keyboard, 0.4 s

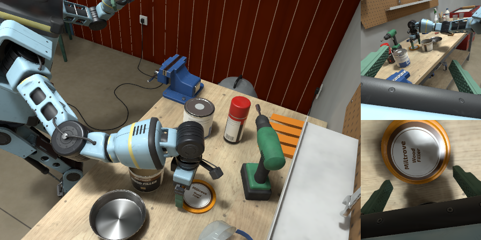R 56 725 502, 1 100 2, -32 3 -95, 110. L -185 437 1175, 22 7 -97, -90 40 -17, 110. Camera 1658, 4 67 74, 100 -5 0

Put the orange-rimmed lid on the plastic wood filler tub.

R> f18 s1
